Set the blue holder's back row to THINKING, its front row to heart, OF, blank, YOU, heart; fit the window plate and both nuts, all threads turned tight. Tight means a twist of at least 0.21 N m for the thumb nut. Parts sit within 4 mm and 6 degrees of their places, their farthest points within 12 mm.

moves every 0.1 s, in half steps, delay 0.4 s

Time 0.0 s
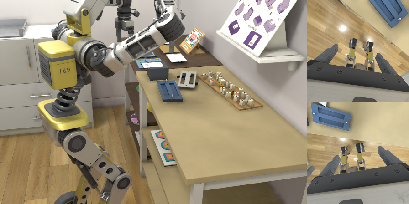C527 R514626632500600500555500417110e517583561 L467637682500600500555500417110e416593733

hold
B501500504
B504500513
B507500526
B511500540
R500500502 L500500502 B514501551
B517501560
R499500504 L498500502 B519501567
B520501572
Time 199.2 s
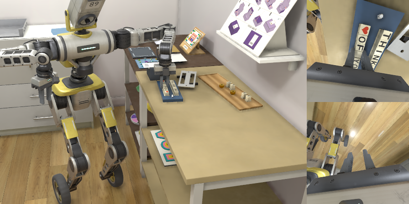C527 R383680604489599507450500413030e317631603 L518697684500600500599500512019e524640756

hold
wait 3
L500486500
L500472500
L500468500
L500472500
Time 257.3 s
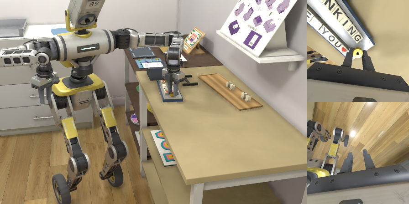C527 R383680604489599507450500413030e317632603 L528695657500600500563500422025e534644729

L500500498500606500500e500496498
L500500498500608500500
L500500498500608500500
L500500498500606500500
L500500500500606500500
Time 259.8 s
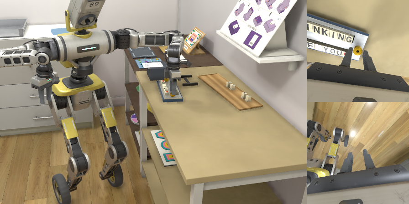C527 R383680604489599507450500413030e317632603 L528692657500600500529500404030e534643728

L500500500500392500500e500496498
L500500500500392500500
L500500500500390500500
L500500500500390500500
L500500500500392500500
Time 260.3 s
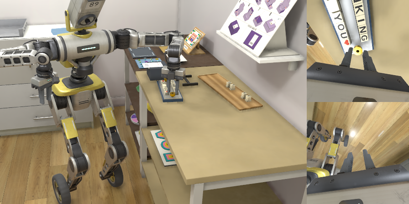C527 R383680604489599507450500413030e317632603 L528692657500600500597500476030e534643728

L500500500500392500500
L500500500500390500500e500494498
L500500500500390500500
L500500500500390500500
L500502500500390500500
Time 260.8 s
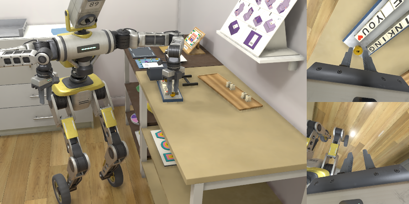C527 R383680604489599507450500413030e317632603 L528692657500600500571500570030e534643728

L500502500500392500500
L500504500500392500500
L500506500502396500500
L500512500502420500500
L500516500500450500500e500498500
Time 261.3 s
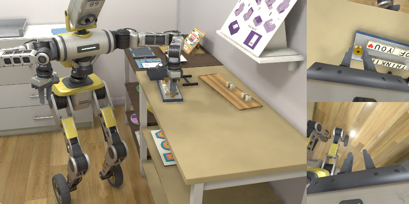C527 R383680604489599507450500413030e317632603 L528692657500600500476500597030e534643728

L500512500500476500500
hold
hold
hold
L500500500500544500482
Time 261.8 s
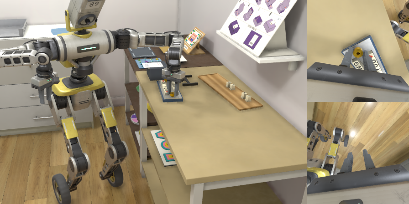C527 R383680604489599507450500413030e317632603 L528695657500600500418500557030e534644728

L500500500500590500500
L500500500498606500500
L500500500498606500500
L500500500500606500500
L500500498500608500500
L500500498500608500500e502494502
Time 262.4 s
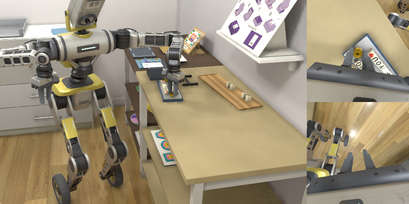C527 R383680604489599507450500413030e317632603 L528695657500600501440499580025e534644728

L500500498500606500500
L500500498500606500500
L500500498500608500500
L500500498500608500500
L500500498500606500500
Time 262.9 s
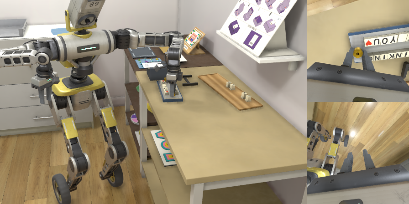C527 R383680604489599507451500413030e317632603 L528695657500600501544499590025e534643728

L500500498500606500500
L500500498500608500500e500496500
L500500498500608500500
L500500498500606500500
L500500498500606500500
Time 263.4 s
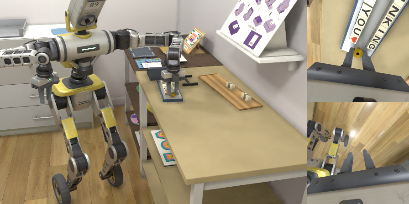C527 R383680604489599507450500413030e317632603 L528695657501600500598499521025e534644728

L500500498500608500500
L500500498500608500500
L500500498500606500500e500494498
L500500498500606500500
L500500498500608500500
